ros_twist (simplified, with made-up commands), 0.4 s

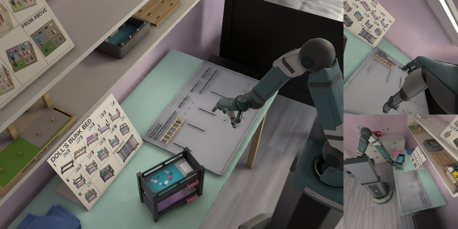R -73 -459 252, -5 -5 -100, -26 -96 6, 72, tips 16 -12 123, 15 105 124, 6 44 75. Base. Camera 971 -86 1508, -57 -34 -75, -51 86 -1

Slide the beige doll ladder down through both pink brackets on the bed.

twist: {linear: {x: -0.001, y: 0.000, z: 0.000}, angular: {x: 0.00, y: 0.00, z: 0.00}}
gripper: {position: 0.072}
thumb: {thumb_x: 0.000, thumb_y: 0.000, thumb_z: 0.000}
index: {index_x: 0.000, index_y: 0.000, index_z: 0.000}
middle: {middle_x: 0.000, middle_y: 0.000, middle_z: 0.000}
cmd_vel: {linear: {x: -0.229, y: -0.006}, angular: {z: 0.128}}
